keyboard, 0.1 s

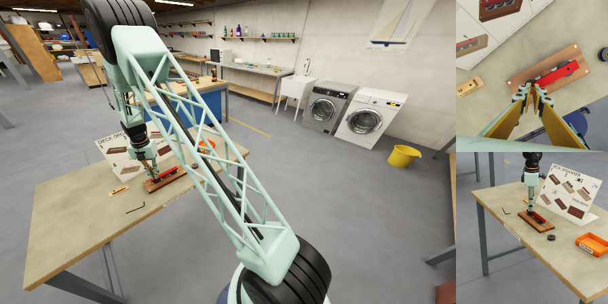R -458 691 659, 0 100 0, 100 0 9, 8. Base. Camera 769, 0 61 79, 100 0 0

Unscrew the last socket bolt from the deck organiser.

> q3 x8
